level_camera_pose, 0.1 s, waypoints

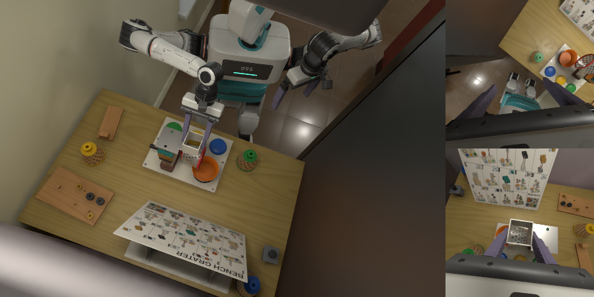R 18 909 428, -14 89 -44, -95 1 32, 59. L 348 812 567, 0 100 0, -89 0 -46, 128. Base. Camera 1171, 12 91 40, 99 -13 0
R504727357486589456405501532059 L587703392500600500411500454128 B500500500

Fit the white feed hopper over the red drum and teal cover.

R505728357484588455405499533047
